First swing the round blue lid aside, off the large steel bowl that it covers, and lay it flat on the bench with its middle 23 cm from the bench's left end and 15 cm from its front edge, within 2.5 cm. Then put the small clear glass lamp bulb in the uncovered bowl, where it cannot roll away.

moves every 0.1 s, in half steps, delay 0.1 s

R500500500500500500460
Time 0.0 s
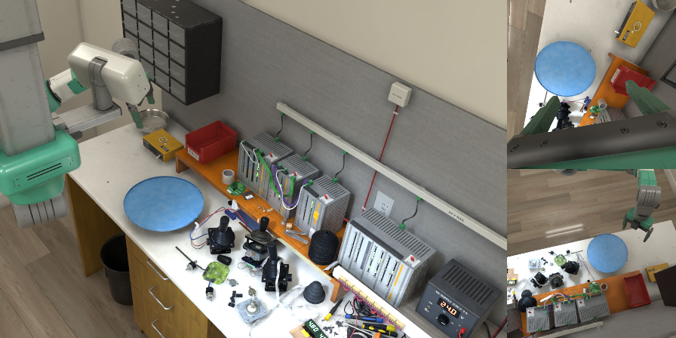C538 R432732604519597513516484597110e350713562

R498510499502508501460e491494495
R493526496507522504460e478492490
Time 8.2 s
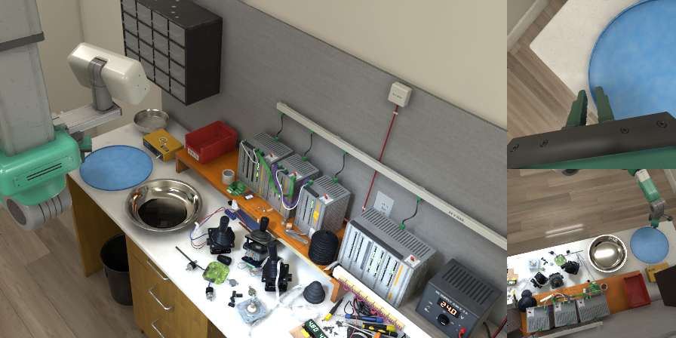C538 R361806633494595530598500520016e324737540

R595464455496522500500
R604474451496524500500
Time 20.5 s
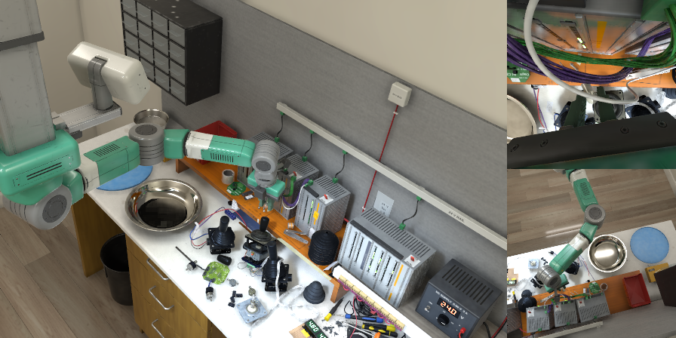C538 R532777554511598516584500446020e441723552

R410476529504502498500
R401498531504502498500
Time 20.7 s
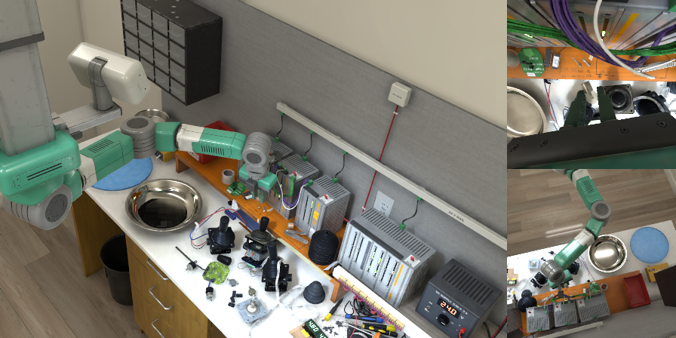C538 R524773556512598517584500446020e434720557

R396512533504502498500
R396514533
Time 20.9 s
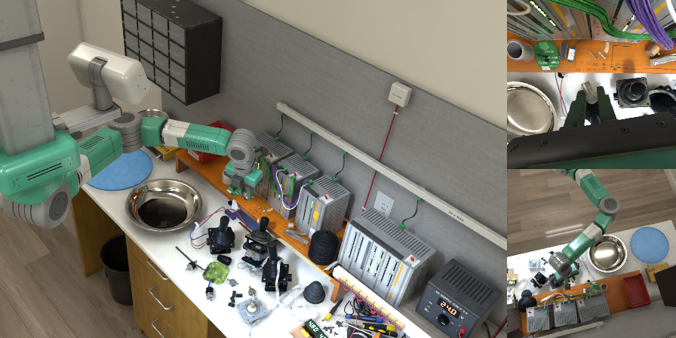C538 R514773560513597519583500445020e424720563

R395514534503500499500
R398514534504500498500e397514519
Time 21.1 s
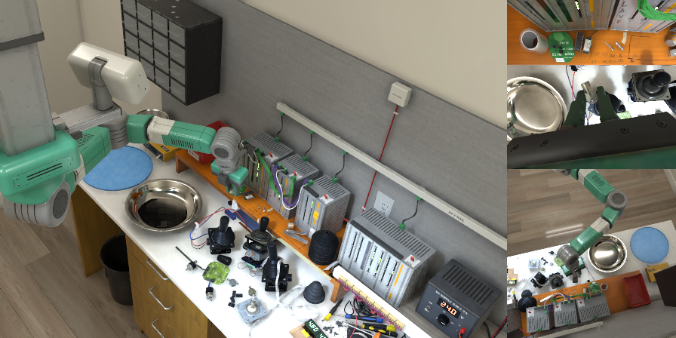C538 R503774564514597520583499444020e412721567

R398514534504502498500e394514513
R395512534505502499500e386514506
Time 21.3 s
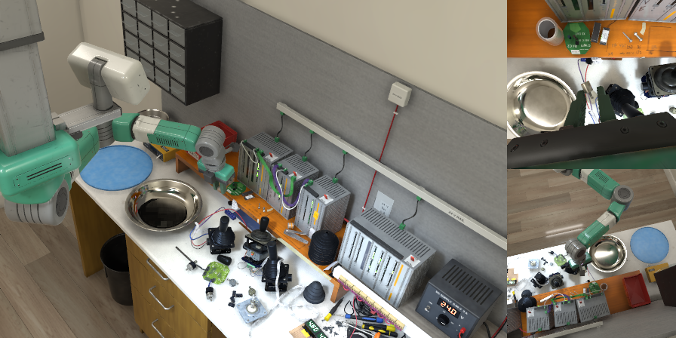C538 R493776567515596522583499444020e401722569

R395512534
R399514532503502499500
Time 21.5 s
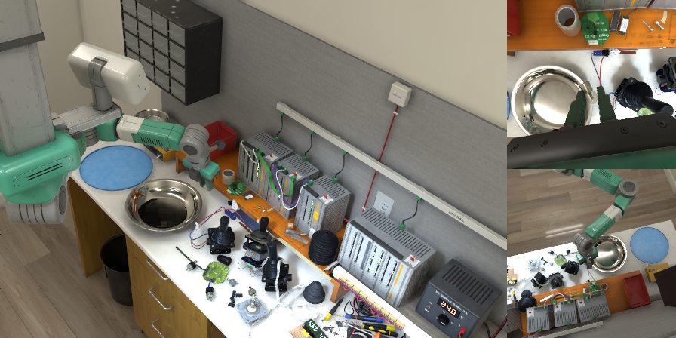C538 R482777571516596524583500444020e389724570

R401522531504502498500
R402530529504500498500
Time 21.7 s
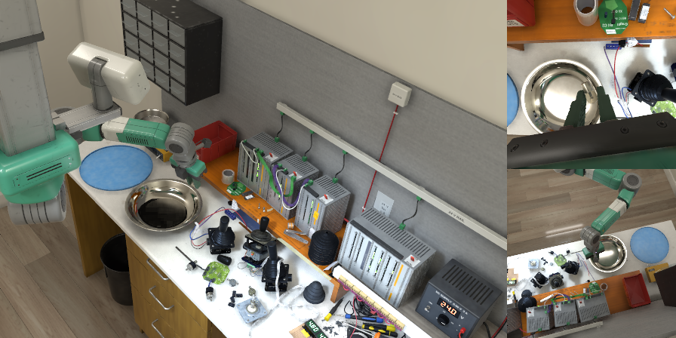C538 R471778575517595524582500443020e378725570

R413550526503500499500
R427568523503500499500e425536471
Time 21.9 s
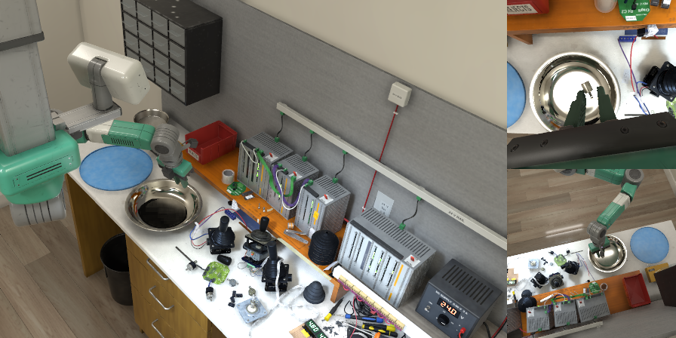C538 R461782578518595526582499443020e366726567

R444586517e443546472
R457596510e464550475
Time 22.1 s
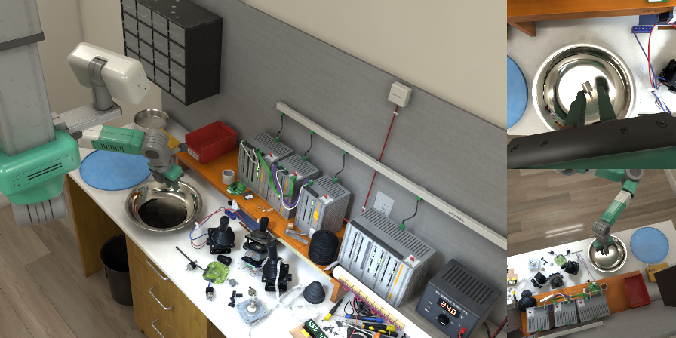C538 R454790581519595527582500443020e358729564

R468600507e476550477
R474594506e482548478
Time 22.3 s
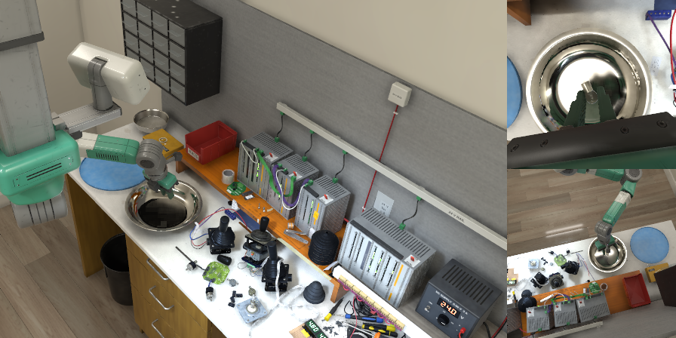C538 R450801582519595526582500443020e354735562

R480576502
R487554502
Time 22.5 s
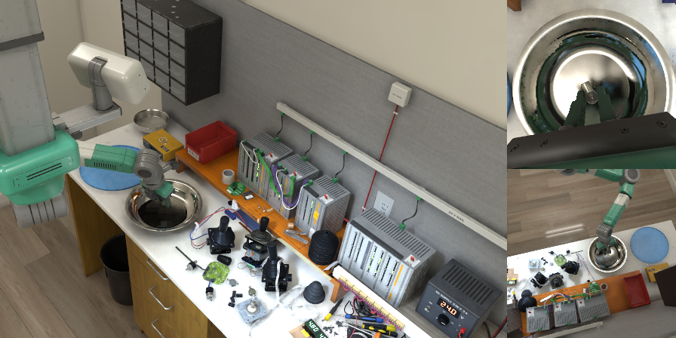C538 R447810582519595526582500443020e352740559

R496536502
R500524500
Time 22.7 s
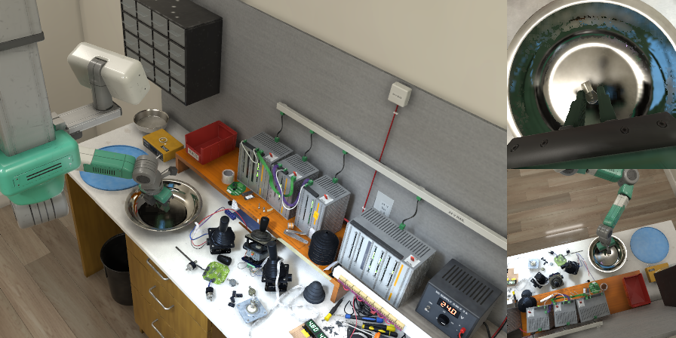C538 R446815582519595527582500443020e351743558

hold
R500502500
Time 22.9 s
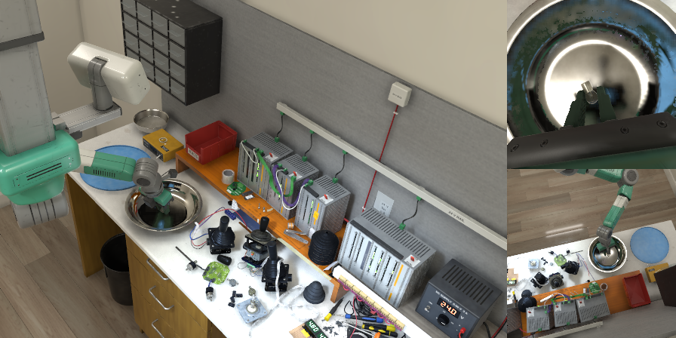C538 R446818582519595527582500443020e351744558

hold
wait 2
R500500500500502500520
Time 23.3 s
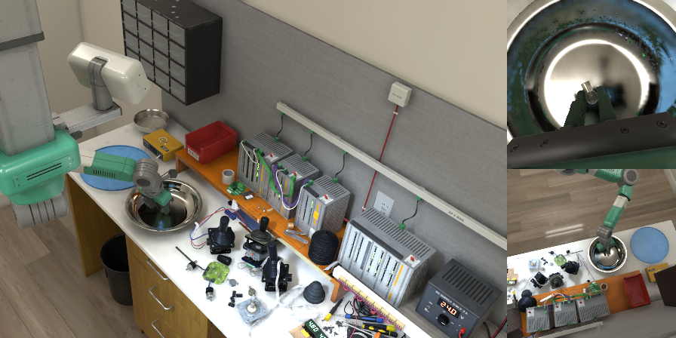C538 R446818582519595527582500443020e351744558

hold
R500500500500500500500
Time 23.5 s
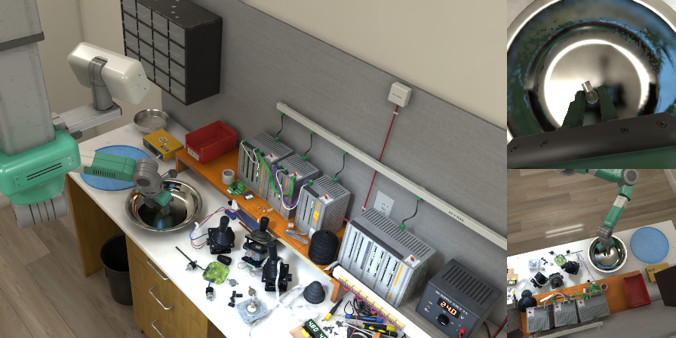C538 R446818582519595527582500442034e351744558

hold
R500490500
